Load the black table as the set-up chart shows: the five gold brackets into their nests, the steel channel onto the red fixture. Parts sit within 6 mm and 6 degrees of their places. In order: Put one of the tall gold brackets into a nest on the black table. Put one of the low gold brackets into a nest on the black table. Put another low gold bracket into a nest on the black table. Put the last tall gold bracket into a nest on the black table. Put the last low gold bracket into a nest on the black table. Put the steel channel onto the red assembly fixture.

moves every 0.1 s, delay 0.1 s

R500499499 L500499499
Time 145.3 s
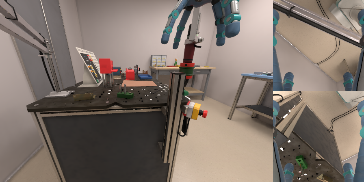C518 R533490310500600500402500482126t500427623i572500623m500572623r428500623e603453300 L427452303500600500598500520126t500573623i573500623m500427623r427500623e387431254 E489518

L500498499 E490503
E464510
E431519
E402526
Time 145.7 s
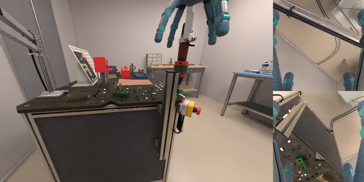C519 R526489312500600500403500475126t500427623i572500623m500572623r428500623e597453308 L421451298500600500596500527126t500573623i573500623m500427623r427500623e386431245 E485519

E391530
E399527
E428520
hold
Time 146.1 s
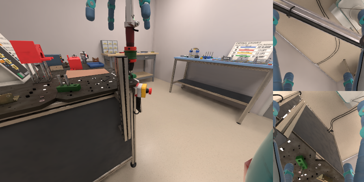C526 R488487316499600500423500436126t500427623i572500623m500572623r428500623e555450342 L399448258500600500576500565126t500573623i573500623m500427623r427500623e389428196 E460526

hold
hold
hold
hold
hold
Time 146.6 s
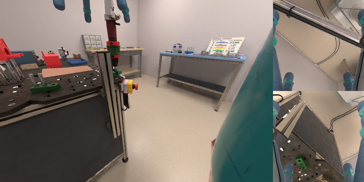C527 R480486314499600500429500429126t500427623i572500623m500572623r428500623e544449346 L397448249500600500570500572126t500573623i573500623m500427623r427500623e392428186 E454528

hold
B497500503
B488500512
B475499525
L504497495 B464499538
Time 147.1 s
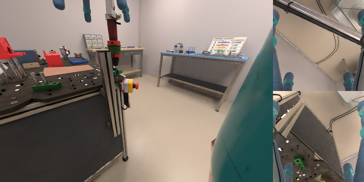C527 R480486314500600500429500430126t500427623i572500623m500572623r428500623e545449346 L397448249500600499570500572126t500573623i573500623m500427623r427500623e391427187 E454528

R503497496 L504497495 B454500547
R500498499 B446500558
L500499499 B439500569
B436501576
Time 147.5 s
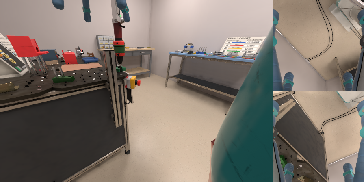C527 R480486314500600500429500430126t500427623i572500623m500572623r428500623e544449348 L397448249500600500570500572126t500573623i573500623m500427623r427500623e389428190 E454528

B435502581
R500499500 L501498500 B436502587
B441502587
B448503582
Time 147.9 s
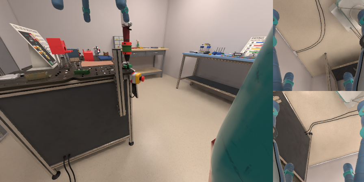C527 R480486314499600500429500429126t500427623i572500623m500572623r428500623e544449348 L397448249500600500570500572126t500573623i573500623m500427623r427500623e389428190 E454528

B457504573
B469505563
B481506552
R499500502 L498500502
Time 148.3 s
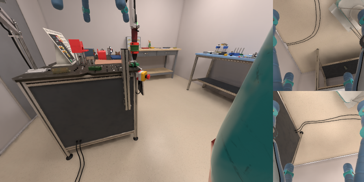C527 R480486314499600500429500429126t500427623i572500623m500572623r428500623e544449347 L397448249500600500570500572126t500573623i573500623m500427623r427500623e390428188 E454528

hold
L500499502
R503498500 L502498502
hold
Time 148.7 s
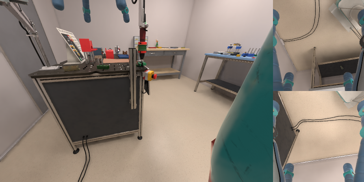C527 R480486314500600500429500430126t500427623i572500623m500572623r428500623e544449346 L397448249500600500570500572126t500573623i573500623m500427623r427500623e392428185 E454528

hold
hold
hold
hold
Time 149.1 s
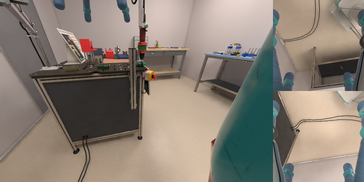C527 R480486314500600500429500429126t500427623i572500623m500572623r428500623e544449346 L397448249500600500570500572126t500573623i573500623m500427623r427500623e392428186 E454528

B500500500
R501496499 L501496499
R501489499e500492500 L502489499e501491499
R500481500e500484499 L501481499e501482499
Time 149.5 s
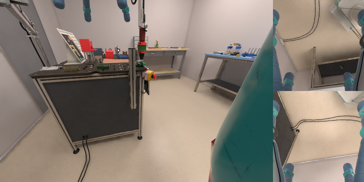C527 R480485314499600500429500429126t500427623i572500623m500572623r428500623e544449346 L397447249500600500570500572126t500573623i573500623m500427623r427500623e392428186 E454528

R501475499e500478499 L501475499e502477500
R502473499e500477498 L501473499e502477501
R501472499e500477498 L501472499e502477501
R500475500e500478499 L500475500e502478501
